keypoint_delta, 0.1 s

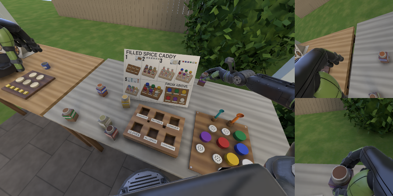R 366 464 564, -61 71 35, 51 0 86, 38, tips 15 20 124, 23 73 125, 6 73 125, -10 40 61, -21 39 55. L -388 197 340, 0 100 0, 19 0 -98, 96, tips 15 12 123, 21 -106 124, 4 -106 125, -13 -107 122, -28 -104 102. Base. Head -11 50. Camera 571, 0 77 64, 100 0 0

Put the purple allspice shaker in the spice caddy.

R510467461503498501483499479t503531491i498483496m500484495r500501497l500500498 L500500499500499500500499500 B500500500 E501500
